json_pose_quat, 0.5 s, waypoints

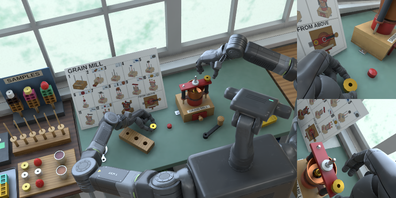R 550 -114 225, 0 0 -100, 79 61 0, 46, tips 15 17 125, 23 78 125, 6 78 125, -10 40 65, -21 39 59. L 507 158 17, -37 -64 -67, -86 52 -1, 13, tips 15 -26 124, 15 -64 125, 7 -45 63, -10 -42 56, -22 -42 51. Base. Camera -461 348 1387, 63 -12 -77, -27 -96 -7
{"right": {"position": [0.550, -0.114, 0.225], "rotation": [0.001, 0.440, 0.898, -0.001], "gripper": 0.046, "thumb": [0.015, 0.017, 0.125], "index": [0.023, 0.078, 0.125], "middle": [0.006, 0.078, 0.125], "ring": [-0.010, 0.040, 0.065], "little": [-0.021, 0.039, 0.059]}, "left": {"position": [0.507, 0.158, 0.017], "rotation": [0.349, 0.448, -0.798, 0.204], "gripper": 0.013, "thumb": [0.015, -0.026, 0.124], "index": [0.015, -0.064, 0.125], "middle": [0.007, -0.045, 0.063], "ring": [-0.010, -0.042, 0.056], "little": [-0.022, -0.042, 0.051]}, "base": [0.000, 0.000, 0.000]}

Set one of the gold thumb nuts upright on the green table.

{"right": {"rotation": [0.001, 0.440, 0.898, 0.000], "gripper": 0.045, "thumb": [0.015, 0.017, 0.124], "ring": [-0.010, 0.040, 0.066]}, "left": {"position": [0.507, 0.157, 0.017], "rotation": [0.349, 0.449, -0.797, 0.205], "gripper": 0.018, "thumb": [0.016, -0.022, 0.124], "index": [0.015, -0.066, 0.125], "ring": [-0.011, -0.042, 0.056], "little": [-0.022, -0.042, 0.050]}}
